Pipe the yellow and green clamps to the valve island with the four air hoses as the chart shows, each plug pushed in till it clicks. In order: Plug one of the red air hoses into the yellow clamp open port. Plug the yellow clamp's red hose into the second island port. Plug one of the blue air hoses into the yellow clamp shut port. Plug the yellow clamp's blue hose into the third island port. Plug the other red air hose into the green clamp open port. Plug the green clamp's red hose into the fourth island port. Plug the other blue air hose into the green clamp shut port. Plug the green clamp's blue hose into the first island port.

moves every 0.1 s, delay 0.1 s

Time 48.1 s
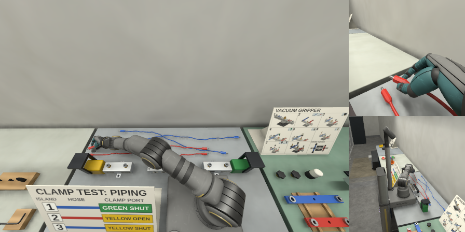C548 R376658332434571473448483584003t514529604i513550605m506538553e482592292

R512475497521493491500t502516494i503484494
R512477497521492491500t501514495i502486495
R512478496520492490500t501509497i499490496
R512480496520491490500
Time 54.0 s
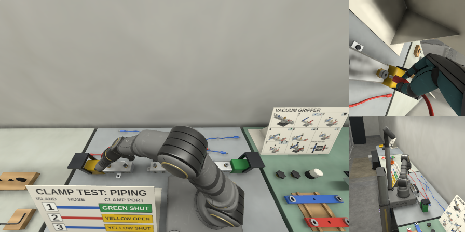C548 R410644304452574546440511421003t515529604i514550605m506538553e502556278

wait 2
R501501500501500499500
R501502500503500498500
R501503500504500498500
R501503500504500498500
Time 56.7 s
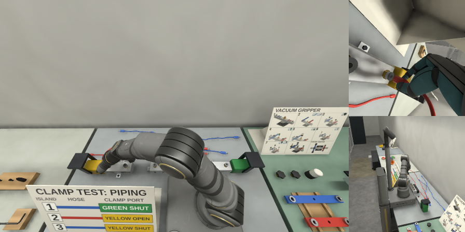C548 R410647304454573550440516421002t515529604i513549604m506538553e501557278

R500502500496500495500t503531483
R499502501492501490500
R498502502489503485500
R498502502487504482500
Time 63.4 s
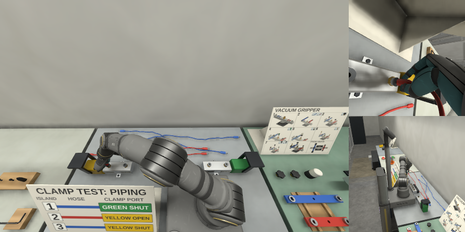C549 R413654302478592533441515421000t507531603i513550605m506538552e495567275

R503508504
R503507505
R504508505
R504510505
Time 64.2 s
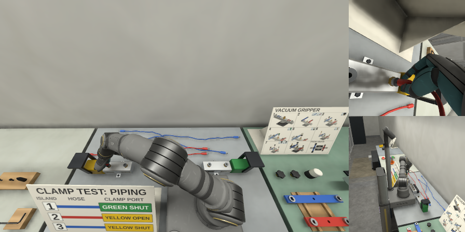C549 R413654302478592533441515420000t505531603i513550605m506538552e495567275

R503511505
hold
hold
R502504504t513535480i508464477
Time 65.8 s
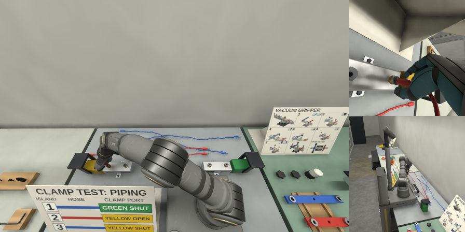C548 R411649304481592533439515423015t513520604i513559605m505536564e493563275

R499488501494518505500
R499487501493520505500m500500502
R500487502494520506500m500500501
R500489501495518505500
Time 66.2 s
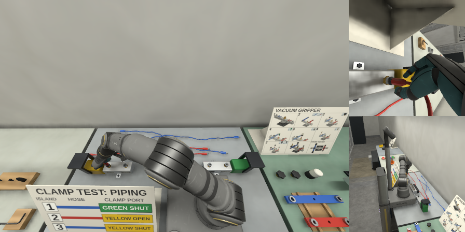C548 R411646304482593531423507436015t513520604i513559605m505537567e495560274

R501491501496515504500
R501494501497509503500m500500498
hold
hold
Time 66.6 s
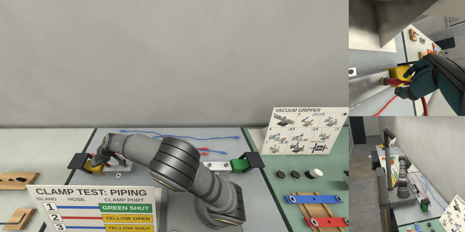C548 R410643304483594530414500449015t513520604i513558605m505537566e498558273

Rm500500498
hold
Rm500500498
Rm500500498
hold
Rm500499499
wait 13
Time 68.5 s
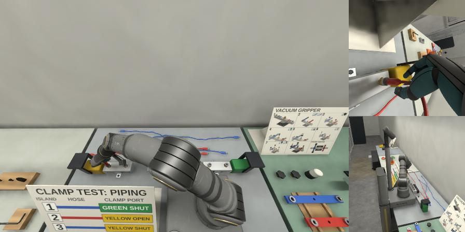C548 R410643304482594530414500449014t513520604i513558605m505536562e498558273

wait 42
R501500501t500503500i500499500
Rt500505500i500496500
Rt500505500
Rt500504500i500496500
Rt500504500i500496500
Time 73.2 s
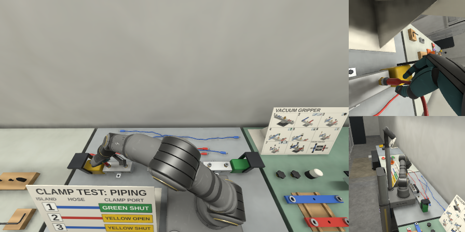C548 R410643304482594530414500449009t513524605i513556605m505536562e498558273

Rt500504500i500496500
Rt499504500i500496500
Rt499504500i500496500
Rt500505500i501496500
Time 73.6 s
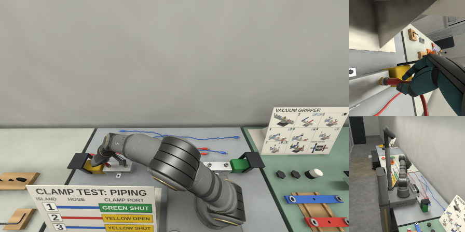C548 R410643304482594530414500449002t513529605i513551605m505536562e498558273

Rt500505500i500496500
Rt500505500i500496500
Rt500506500i500495500
Rt500507499i501494499
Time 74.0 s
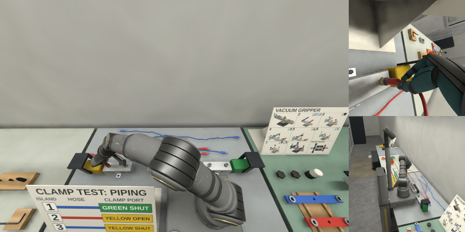C548 R410643304482594530414500449000t512532605i513549606m505536562e498558273

Rt500505499i501492498
Rt501512496i502489496m500500499
R500501500
R499502499m500500498
R498503499
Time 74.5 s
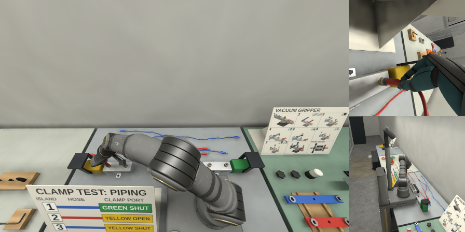C548 R410643304482594530414500449000t512533606i513548606m505536561e498558273

R499505500
R500506501
R500508502
R500510502
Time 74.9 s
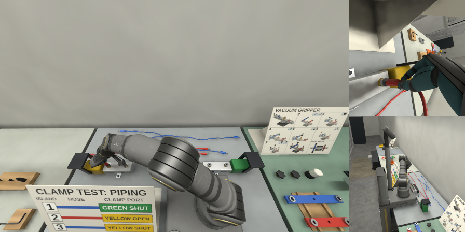C548 R410643304482594530414499449000t512533606i513548606m505536560e497558273

R500511501
R500513501
R500514501
R500516501
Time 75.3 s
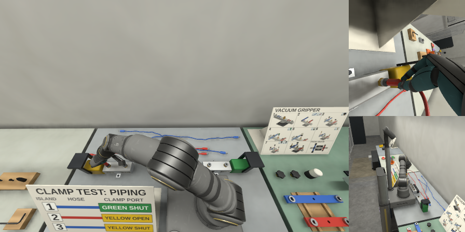C548 R409644304481594530414499449000t511533605i513548606m505536560e497558273

R500516502i502489497
hold
hold
R499514503
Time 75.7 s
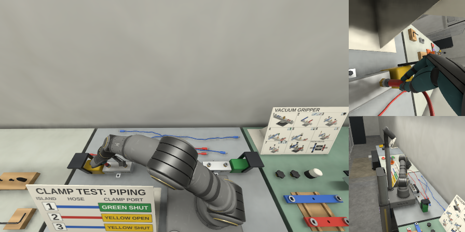C549 R412649302481593530414499448000t508533605i514548607m505536560e499562273

hold
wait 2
R500510503
R501507502t507514496i502488496m500500499
R502506501
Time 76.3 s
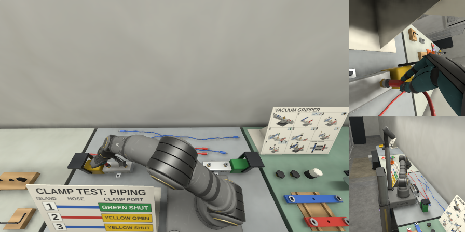C549 R412649302481594530414499448000t506532605i514548606m505536560e499562273

R503507501t507516495i502486495
R503508501t507518495i502485494
R503510501
R502511501t508520494i503483493m500500499
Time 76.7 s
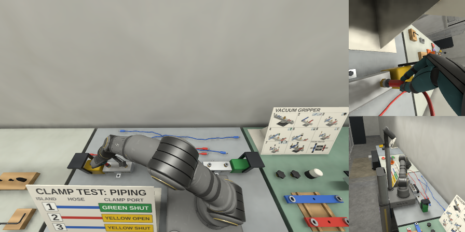C548 R410645304481594530414499449000t506532605i514547606m505536559e497558274

R502512501t508520493i503482493
Rt508521493i500481492
hold
Rt513523492i503481491m500501499
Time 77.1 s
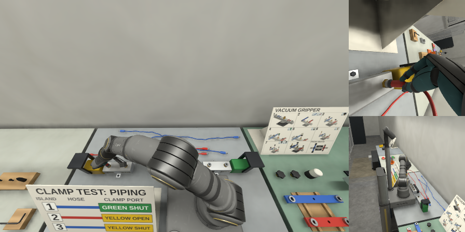C548 R410646303481594530414499449000t501533604i514546606m505536558e497558274

R500508504t514524492i503480491
Rt514525491i503479490
Rt514526490i503478489m500500499
hold
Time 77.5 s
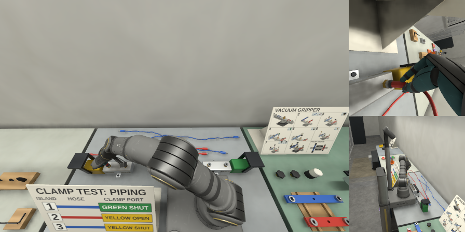C549 R413650301481594529414499448000t500533604i514545606m505537558e500562273

Rt514528489i504476488
hold
R499508503t515529488i504474486m500500499
Rt515530487
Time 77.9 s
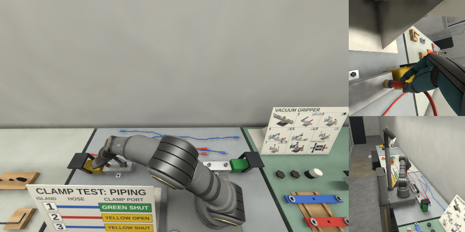C549 R413650301481594529414499448000t500533604i515545606m505537557e500562273

R499508503t515531486i505473484
R500510503t515532486i505472484
R500511503t516533485i505471483
R500512503t516534484i505471482m500500499
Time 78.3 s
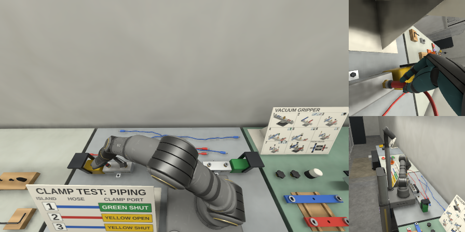C549 R413650301481594529414499449000t500533604i515545606m505537556e500562273

R500513503t517535483i506470481
R500513503500500498500t517536482i506469480
hold
Rt518537481i507468479m500500499
Rt519538480i507467478
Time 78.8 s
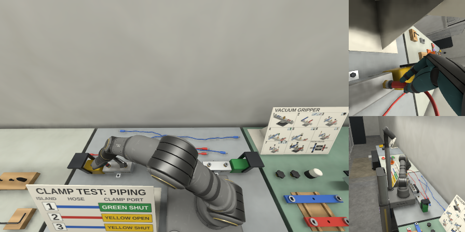C549 R413650301481594529414498449000t498534603i514544606m505537555e500562273

hold
Rt519539478i507466476
R501512503t520540478i508465475
R502511503t520541477i508465474
R502512502t520541476i508464473m500501499
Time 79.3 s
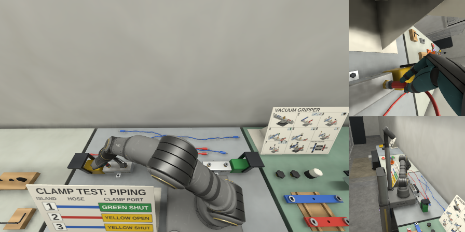C549 R413650301481594529414498449000t498534603i514544606m505537554e500562273

R503512502
R503513502t520542474i508463471
Rt521542474i509462470m500500499
hold
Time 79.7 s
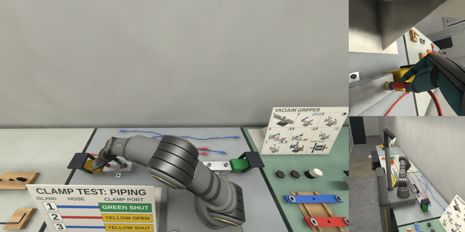C549 R413651300480594529414498449000t496540601i515542605m505538553e500562273

R503509506t520531479i507469474
Rt515521486i500500501
R500508498t514520487i499501503
Ri500499501
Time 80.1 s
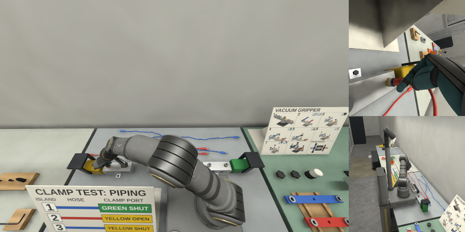C548 R410648303481594530414499449000t503553595i520516589m505540553e497559274

Ri501496497
Ri501494494
hold
hold
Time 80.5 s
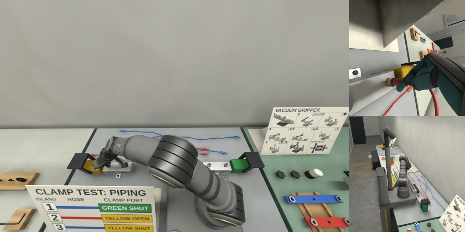C548 R410648303481594530414499449000t504553596i519518591m505540553e497559274

Ri501496496
hold
hold
Rt513520487
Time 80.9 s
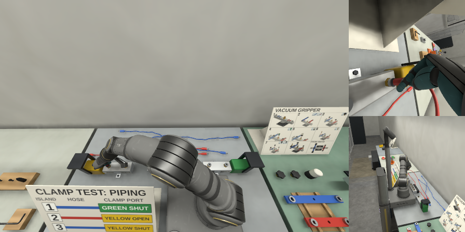C548 R410648303481593530414499449000t504553595i519517590m505540553e497559274

hold
Ri501497497
Rm500498500
Rt513520486
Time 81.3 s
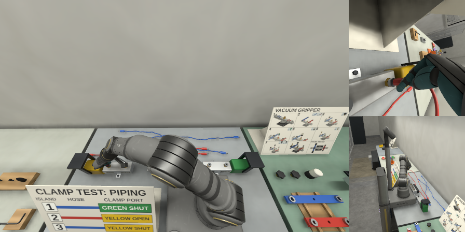C548 R410648303481593530414499449000t504553596i519517589m505541553e497559274

Rt512519487i500498499
R500507499t511513493i499503503
R500504500t510507498i498508507
R500501501t510500502i498512509
R501499502t508501502i498512508m501499500
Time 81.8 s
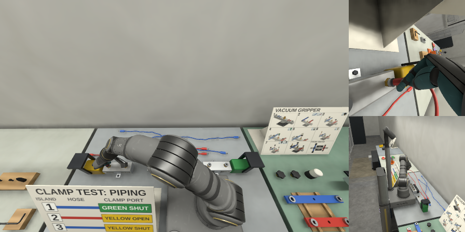C548 R410648303481594530414499449000t504553596i519519592m505541554e497559274

R501498502t508498502i498511506m501498501
R502498501t506492504i498513506m500497504
Rt509480506i497521507m500496506
Rt509474506i497529507
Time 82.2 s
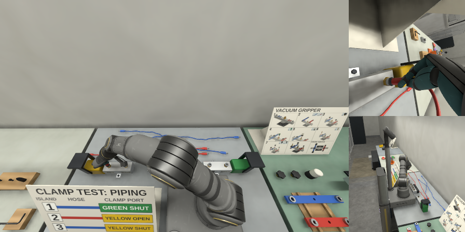C548 R411647304482594530414500449000t504548599i517529599m505540554e497558274

Rt511468505i495536506m500499506
Rt508479501i496535503m500500507
Rt502492500i495536503
Rt500501500i495537503m500500504
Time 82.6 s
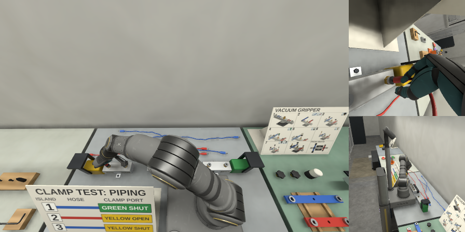C548 R411646304482594530414500449009t513518605i515543600m505537561e497558274

Rt499503500i495539503
Ri495540502
R493499498i496541502
R491495498i496542502
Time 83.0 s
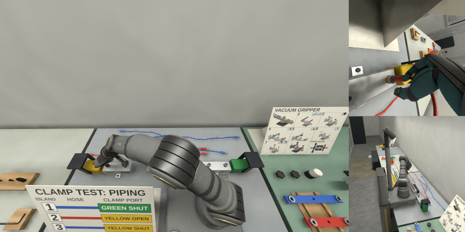C548 R412646305482594530414500449011t513519604i514547600m505537565e497558274

R490491497i496543501
R489489497i496545500m500499499
R491493500
Ri501487502m500500497
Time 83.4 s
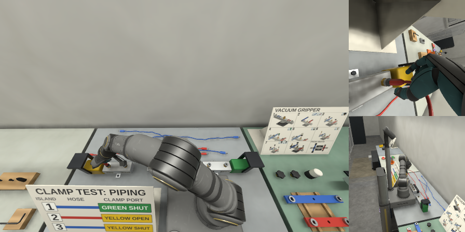C548 R410644304482594529414500449028t513519604i511582604m505537565e497558273

Ri502472504
R502498500i502473502
Ri501486500
hold
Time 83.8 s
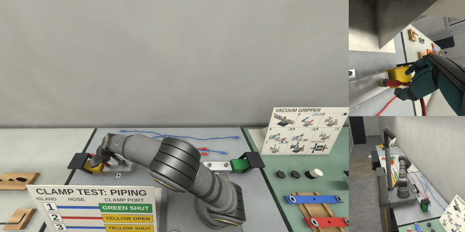C548 R410643304483594530414500449019t513519604i512565606m505537562e498557272

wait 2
Rt500499500i500501500
Rt500494501i500507501m500501506
Rt500484501i502517501m499509526
Rt500476500i502523499m497533540
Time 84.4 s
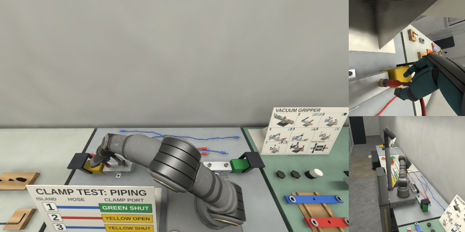C548 R410643304483594530414500449019t513518605i513562606m505537564e498557272

Rt500476498i504519498m498545535
Ri504513497m499542517
Rm500526502
Ri501503499m501512499
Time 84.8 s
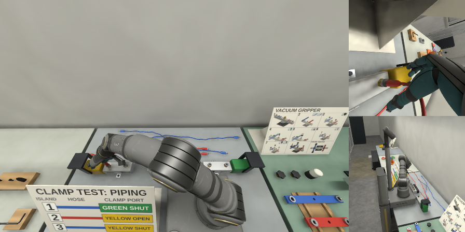C548 R410643304483594530414500449077t512492604i517586605m503578606e498557272

Ri500501500
hold
hold
R501500501496500498500t500503501i500491501m500496500
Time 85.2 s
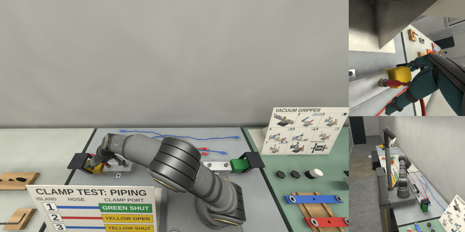C548 R410643304483594530414500449081t512489603i518590604m504589605e498557272

R500500501492500495500t500509501i500486501m500490500
R500501502488500493500t500511501i500486501m500488500
R500501502486500492500t500512500i500487500m500488500
R501500503487500492500t500511500i500488500m500488500
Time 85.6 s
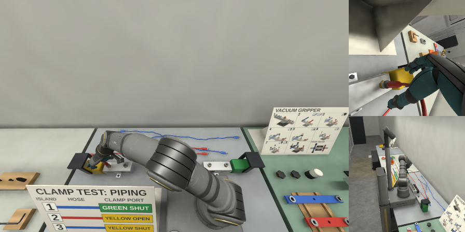C548 R410643303488597521414500449065t513499605i518575605m504579605e496559273

R501500502489500493500t500512500i500488500m500488500
R501502502493500496500t500513500i500488500m500488500
R501505502t500511500i500495500m500488500
R501504501t500510500i500495500m500490500
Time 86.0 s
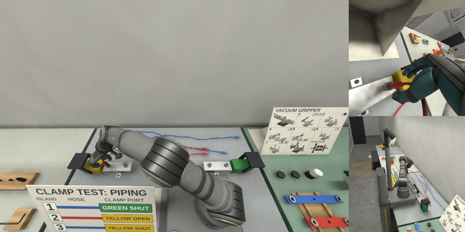C548 R410644304495599510414500449036t512513605i518560605m504564605e493563275

Rt500508500i500496500m500495500
R501501500t500504500i500497500m500497500
Rt500500499
Rt501504499i500496499m500497499
Rt500502500i500499500m500499500
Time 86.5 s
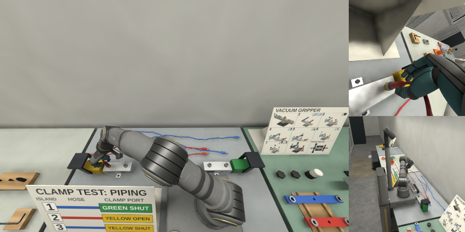C548 R410645304495599509414500449022t513521604i518556605m504556605e492563276

Rt500503500i500498500m500499500
Rt500500501i500502500m500501500
hold
Rt500499500
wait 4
R501499501
Rt500503500i500498500m500498500
R501498501t500505500i500496500m500496500
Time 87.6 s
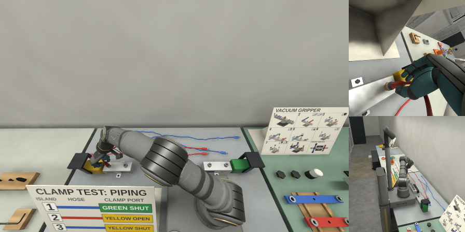C548 R410645304495599509414500449020t513523604i518556605m504556605e492563276

Rm500496500
Rt500504500i500496500m500495500
Rt500504500i500496500m500495500
Rt500504500i500496500m500495500
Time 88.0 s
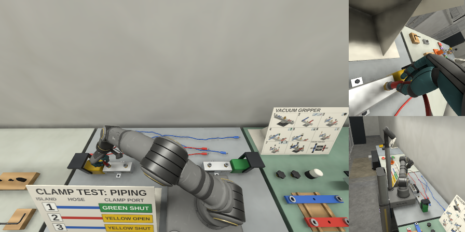C548 R410644304495599509414500449010t513528604i518551605m504551605e492563276

Rt500504500i500496500m500495500
Rt500499500i500496500m500495500
R500500501i500496500m499500500
Ri500495500m500501499
